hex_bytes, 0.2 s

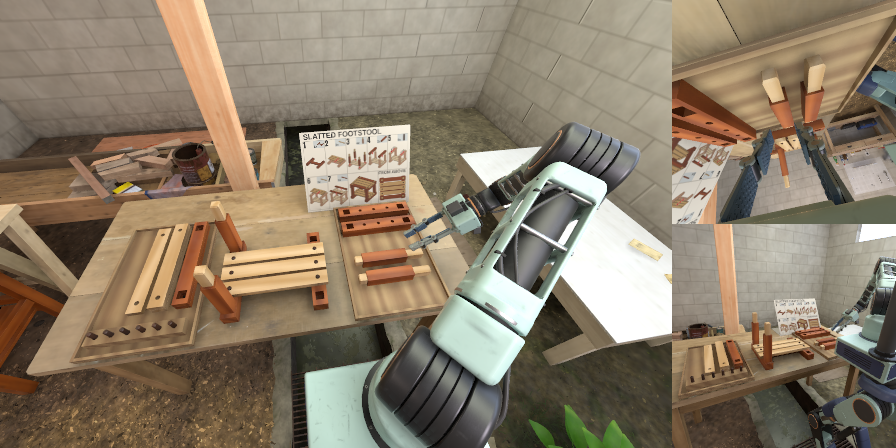R 244 628 487, -78 61 -12, 15 0 -99, 40. Base. Camera 1457, 0 75 66, 100 0 0

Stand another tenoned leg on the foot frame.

92482C81F7FE7C67FDB6A800800800
